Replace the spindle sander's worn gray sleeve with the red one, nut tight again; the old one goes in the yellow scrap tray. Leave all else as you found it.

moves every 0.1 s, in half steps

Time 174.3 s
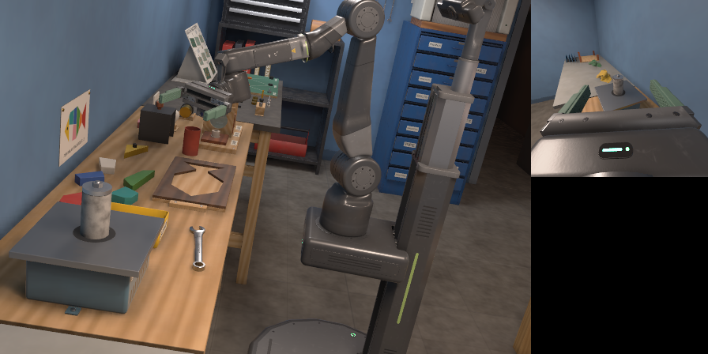C519 R468579571454507411411491545110e569520644

R502498501
B500503500
B499511500
B498523500
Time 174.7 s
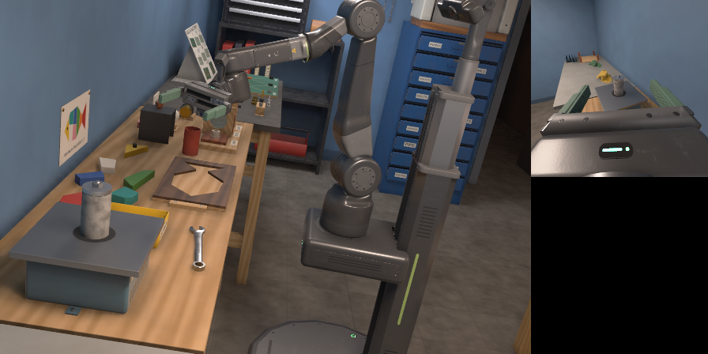C519 R468579569454507411411491545110e569520642

B497535500
B497545501
B496554501
B496560501
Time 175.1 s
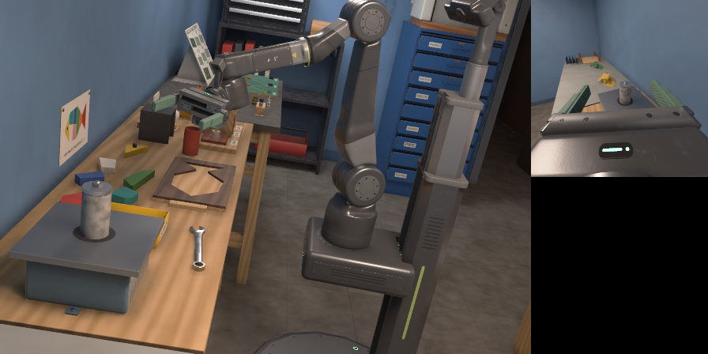C519 R467579548454507411411491545110e568520624

B495564500
B495566501
B495567501
B496565501
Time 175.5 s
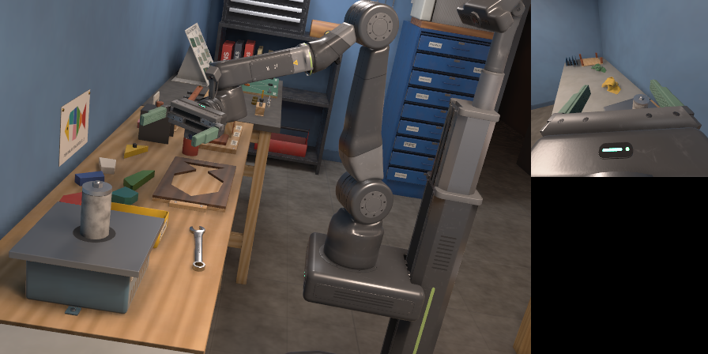C519 R466579519455507411411491545110e567520596

B496561500
B496555500
B496548500
B497538501
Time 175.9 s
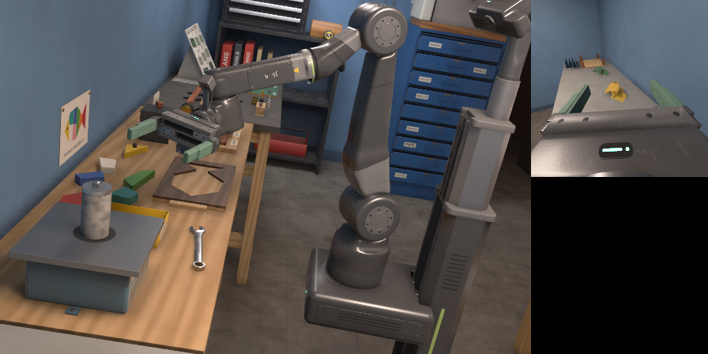C519 R465579496455507411411491545110e566520572

B498527501
B499516500
hold
hold
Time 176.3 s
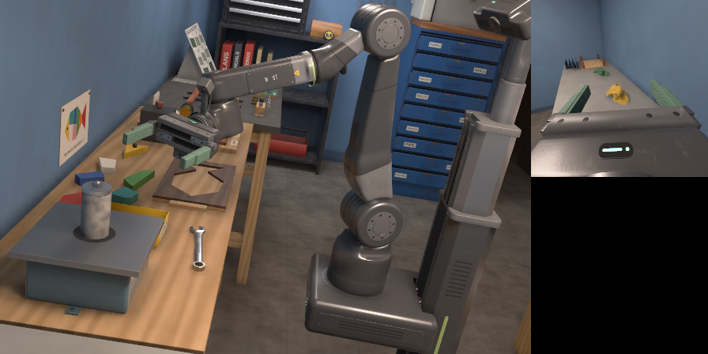C519 R464579491455507411411491545110e566520564

hold
hold
hold
hold
hold
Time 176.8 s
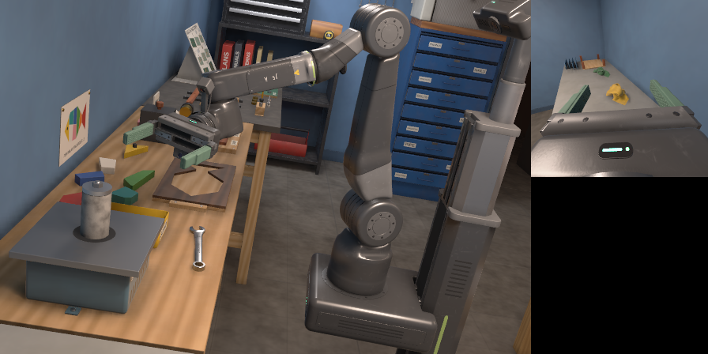C519 R464579491455507411411491545110e565520564

R503490480507480496460
R505484460518460488460
R500492454534450480460
R495504465549448474460
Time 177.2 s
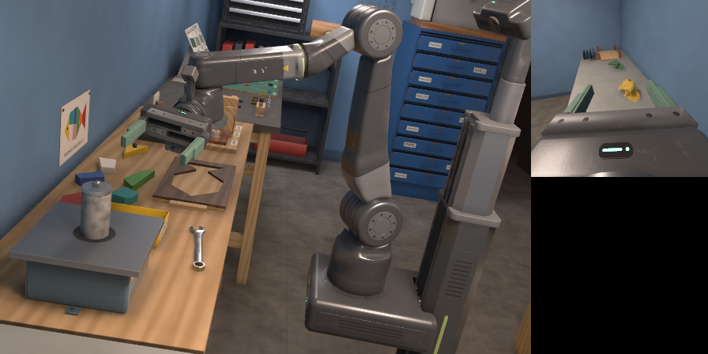C519 R465577485473517405404494526098e559522562

R482520491562458469460
R469536516571472468461
R456542538577490469500
R446542552580506474500
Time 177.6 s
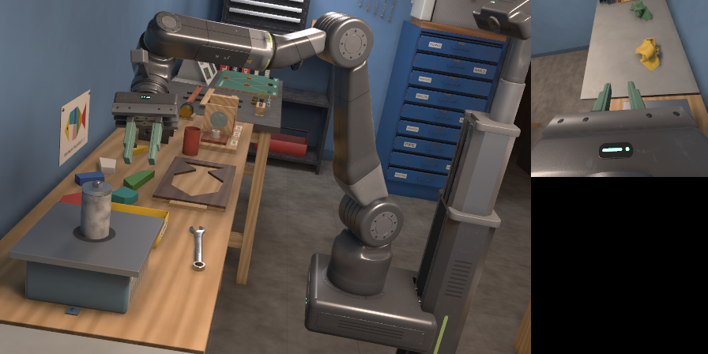C519 R458583486509566426401514501030e543528553

R437536564579520482500
R433530569577530490500
R437520570574538495500
R445510566568544502500
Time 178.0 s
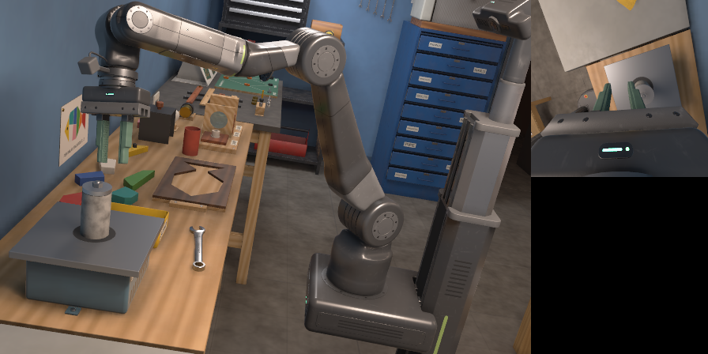C519 R446590498508593465405518525030e530537543

R459500553554542507500
R472494540540534507500
R485494523522518504500
R495498509508506502500
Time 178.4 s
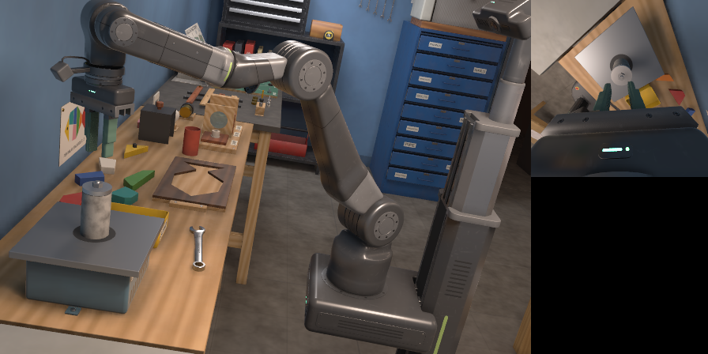C519 R438590508501600499416501554030e525543537

hold
hold
hold
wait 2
R503498503
